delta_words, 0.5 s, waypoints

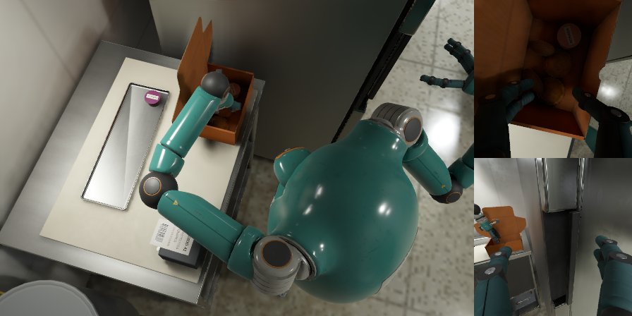R 574 898 675, -77 7 63, 63 0 77, 126, tips 0 -75 146, 12 74 147, -12 74 147. L -46 1074 626, 1 96 28, 99 2 -10, 60, tips 0 39 145, 12 -38 147, -12 -38 146. Base. Camera 1186, 1 92 39, 100 -1 0

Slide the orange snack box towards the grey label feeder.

R right 0t500500500 L left 8 down 19 near 33 tipaway 1 cw 16 tipright 2 open 1t500500500i500500500m500499500 B500500500
